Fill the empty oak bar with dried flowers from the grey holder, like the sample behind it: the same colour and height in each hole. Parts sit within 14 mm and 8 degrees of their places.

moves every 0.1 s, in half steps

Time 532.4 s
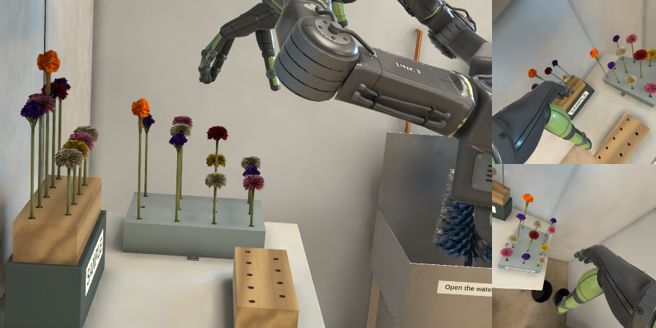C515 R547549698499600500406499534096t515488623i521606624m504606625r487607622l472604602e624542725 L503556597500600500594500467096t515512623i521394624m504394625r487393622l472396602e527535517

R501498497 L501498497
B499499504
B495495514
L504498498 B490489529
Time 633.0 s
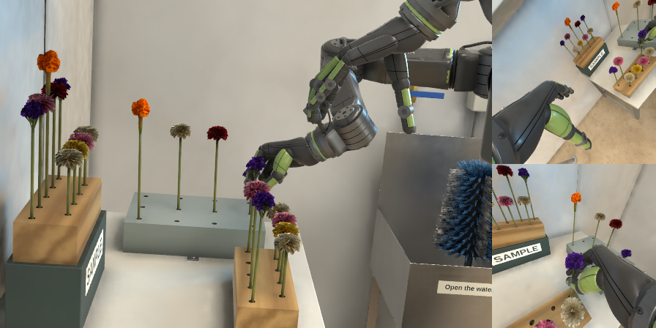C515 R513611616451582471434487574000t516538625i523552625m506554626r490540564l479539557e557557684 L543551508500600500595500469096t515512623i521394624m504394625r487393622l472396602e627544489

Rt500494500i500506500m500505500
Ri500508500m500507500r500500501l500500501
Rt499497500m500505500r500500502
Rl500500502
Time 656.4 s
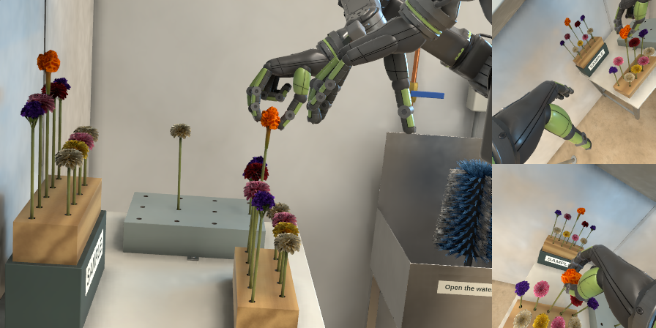C515 R516569587471593477405475517025t515525625i524566625m507565626r490541564l479539557e564521669 L543551508500600500595501469096t515512623i521394624m504394625r487393622l472396602e627544489

hold
R497506508497500499500
R495518513496500495500
R494530514496500495500
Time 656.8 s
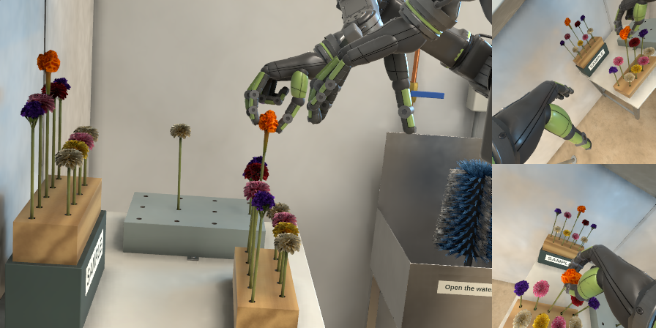C515 R515571587473593476404476517025t515525625i524566625m507565626r490541564l479539557e563522671 L543551508499600500595501469096t515512623i521394624m504394625r487393622l472396602e627544489

R493536512496500497500
R495538509
R500534504
R503526501
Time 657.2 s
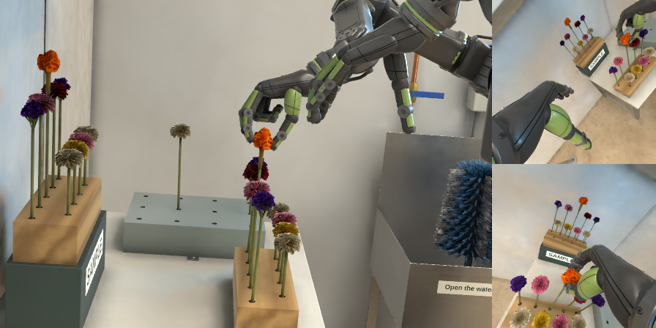C515 R514580589474593474404478517025t515525625i524566625m507565626r490541564l479539557e561527672 L543551508500600500595500469096t515512623i521394624m504394625r487393622l472396602e627544489

R503516501
R504508503t500501500i500499500m500499500
Rt500499500i500501500m500501500
Rt500497500i500504500m500504500
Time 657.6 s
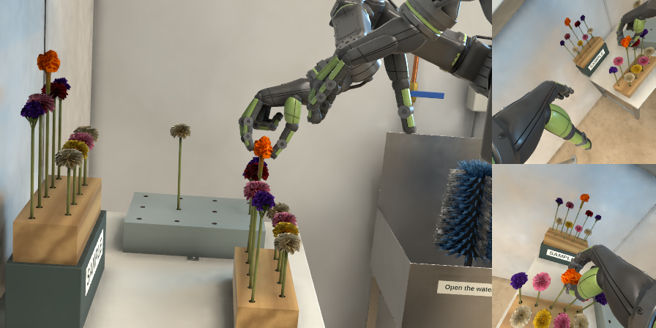C515 R514582589474593474404478517026t515525625i524566625m507566626r490541564l479539557e561528672 L543551508500600500595501469096t515512623i521394624m504394625r487393622l472396602e627544489

Rt500495500i500506500m500506500
Rt500489500i500512500m500513500r500500501l500500501
Rt500491500r500500502
Rt500495499l500500501
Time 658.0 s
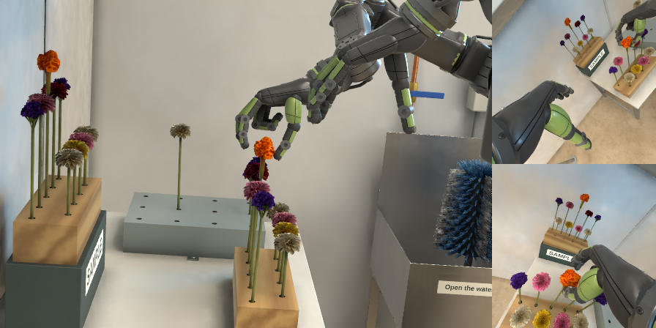C515 R514582589474593475404478517047t515515625i524577625m507578626r490540565l479539558e561528672 L543551508500600500595501469096t515512623i521394624m504394625r487393622l472396602e627544489

Rl500500501
hold
R502494504t500499500i500502500m500501499
R507476510
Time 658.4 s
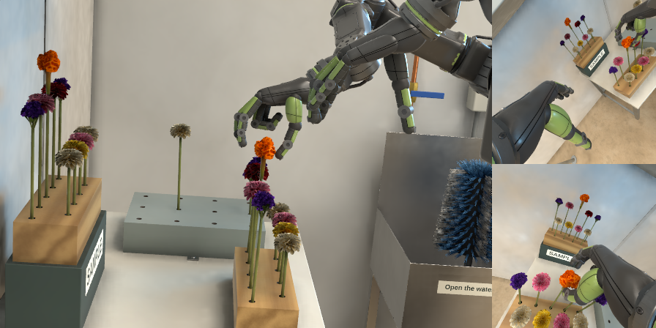C515 R514581589474593475404478517051t515514624i524580625m507580625r490541566l478539559e561528672 L543551508500600500595500469096t515512623i521394624m504394625r487393622l472396602e627544489

R514456515
R517436521
R514422524t500494500i500506500m499506500
R510432526499502498500t500491500i500508500m499509500
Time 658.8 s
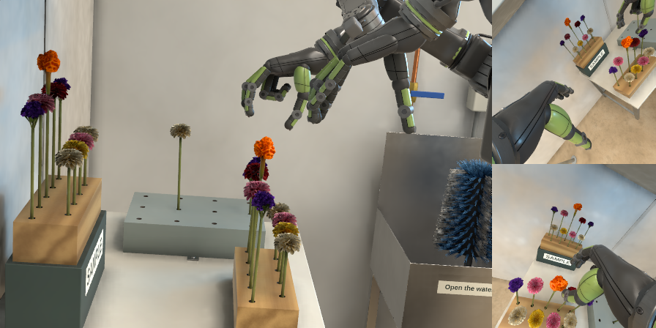C515 R517567593474593474404478518059t515510624i524584625m506584625r490541566l478539559e564521676 L543551508499600500595501469096t515512623i521394624m504394625r487393622l472396602e627544489

R506448522i500507500
R503468516500500500500
R501478511
R502488508
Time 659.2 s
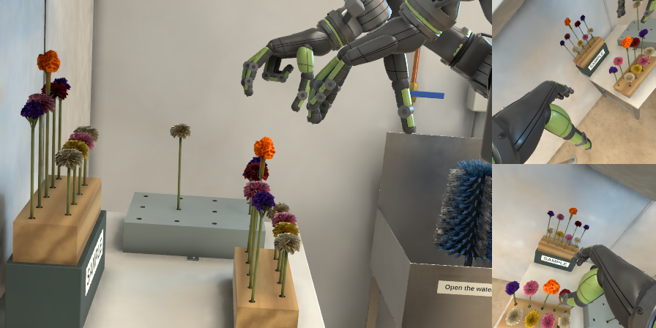C515 R517561596474593474404478518070t515505624i524589625m506589625r490541566l478539559e566518680 L543551508500600500595500469096t515512623i521394624m504394625r487393622l472396602e627544489

R501492506
hold
hold
hold
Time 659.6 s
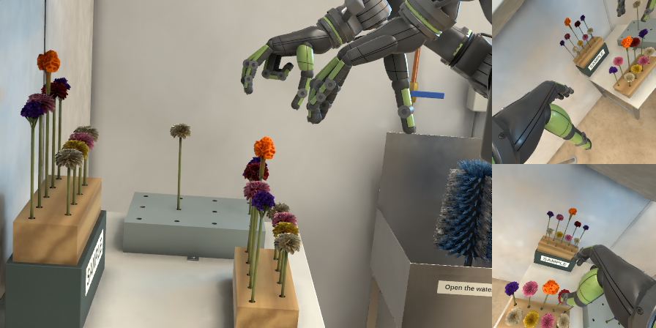C515 R517561596474593474404478518070t515505624i524589625m506589625r490541566l478539559e566518680 L543551508500600500595500469096t515512623i521394624m504394625r487393622l472396602e627544489

hold
hold
hold
hold
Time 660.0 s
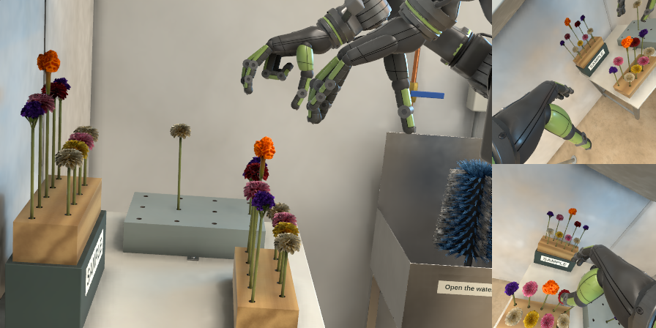C515 R517561596474593474404478518070t515505624i524589625m506589625r490541566l478539559e566518680 L543551508500600500595501469096t515512623i521394624m504394625r487393622l472396602e627544489

done
